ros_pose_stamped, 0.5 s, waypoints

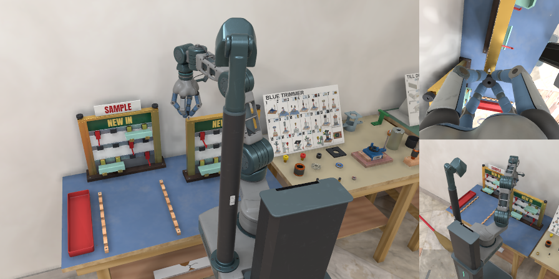R 589 130 367, 0 0 -100, -88 48 0, 21, tips 0 -20 156, 20 0 156, 0 20 157, -20 0 156. Base. Camera -700 415 1096, 80 -24 -55, -28 -96 2
pose: {position: {x: 0.5893, y: 0.1295, z: 0.3668}, orientation: {x: -0.511, y: 0.859, z: 0.001, w: 0.002}}
gripper: {position: 0.0210}
thumb: {thumb_x: 0.0000, thumb_y: -0.0202, thumb_z: 0.1563}
index: {index_x: 0.0203, index_y: 0.0000, index_z: 0.1562}
middle: {middle_x: 0.0000, middle_y: 0.0198, middle_z: 0.1569}
ring: {ring_x: -0.0199, ring_y: 0.0000, ring_z: 0.1562}
base: {forward: 0.0000, left: 0.0000, turn_left: 0.000}

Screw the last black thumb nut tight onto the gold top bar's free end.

pose: {position: {x: 0.5921, y: 0.1207, z: 0.3620}, orientation: {x: -0.511, y: 0.860, z: 0.001, w: 0.002}}
gripper: {position: 0.0063}
thumb: {thumb_x: 0.0000, thumb_y: -0.0019, thumb_z: 0.1468}
index: {index_x: -0.0062, index_y: 0.0000, index_z: 0.1408}
middle: {middle_x: 0.0000, middle_y: -0.0092, middle_z: 0.1389}
ring: {ring_x: 0.0065, ring_y: 0.0000, ring_z: 0.1408}
base: {forward: 0.0001, left: 0.0000, turn_left: 0.000}
